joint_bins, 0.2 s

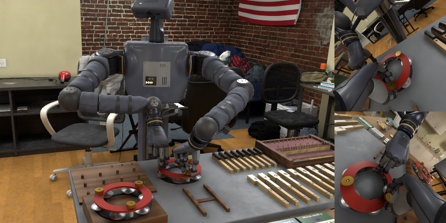R joints 71 23 -96 118 31 -85 90, 451 3 46, 1 0 -100, 99 16 1, 25, tips 13 26 124, 24 66 125, 5 66 125, -9 43 56, -22 42 51. L joints 79 19 -94 58 119 -93 -114, 526 95 45, 0 0 -100, 88 47 0, 26, tips 16 -25 124, 24 -66 125, 7 -67 125, -10 -42 56, -22 -42 51. Torso joints 671. Base. Camera 1655 -98 584, -96 9 -27, 9 100 3

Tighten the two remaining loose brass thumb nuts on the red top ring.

139 144 120 128 141 181 75 72 129 128 128 128 129 128 128 130 128 128 127 130 128 127 130 124 148 134 151 131 162 179 72 127 127 128 128 127 128 128 128 128 128 129 130 129 130 132 129 128 128 128
